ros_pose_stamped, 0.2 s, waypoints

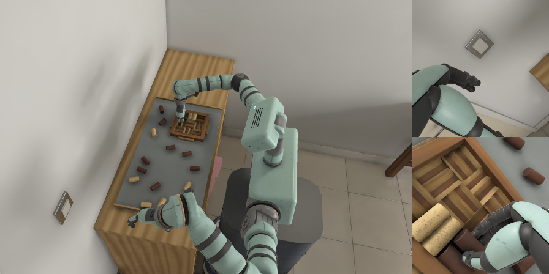R 481 -418 39, 1 -44 -90, -1 90 -44, 18, tips 13 24 104, 18 54 105, 3 54 105. L 404 353 455, 0 0 -100, -100 0 0, 81, tips 13 10 103, 18 -89 104, 3 -90 105. Base. Camera 242 696 1367, 6 -60 -80, -98 -18 7
right_pose: {position: {x: 0.4808, y: -0.4185, z: 0.0385}, orientation: {x: -0.008, y: 0.974, z: -0.225, w: 0.004}}
right_gripper: {position: 0.0176}
right_thumb: {thumb_x: 0.0128, thumb_y: 0.0237, thumb_z: 0.1044}
right_index: {index_x: 0.0178, index_y: 0.0538, index_z: 0.1051}
right_middle: {middle_x: 0.0029, middle_y: 0.0539, middle_z: 0.1054}
left_pose: {position: {x: 0.4038, y: 0.3534, z: 0.4549}, orientation: {x: -0.707, y: 0.708, z: 0.001, w: 0.001}}
left_gripper: {position: 0.0806}
left_thumb: {thumb_x: 0.0127, thumb_y: 0.0104, thumb_z: 0.1033}
left_index: {index_x: 0.0178, index_y: -0.0891, index_z: 0.1043}
left_middle: {middle_x: 0.0034, middle_y: -0.0895, middle_z: 0.1052}
base: {forward: 0.0000, left: 0.0000, turn_left: 0.000}

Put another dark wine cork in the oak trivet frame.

right_pose: {position: {x: 0.4808, y: -0.4185, z: 0.0370}, orientation: {x: -0.008, y: 0.974, z: -0.224, w: 0.004}}
right_gripper: {position: 0.0226}
right_thumb: {thumb_x: 0.0126, thumb_y: 0.0207, thumb_z: 0.1047}
right_index: {index_x: 0.0179, index_y: 0.0571, index_z: 0.1053}
right_middle: {middle_x: 0.0029, middle_y: 0.0560, middle_z: 0.1054}
left_pose: {position: {x: 0.4038, y: 0.3534, z: 0.4550}, orientation: {x: -0.707, y: 0.708, z: 0.000, w: 0.000}}
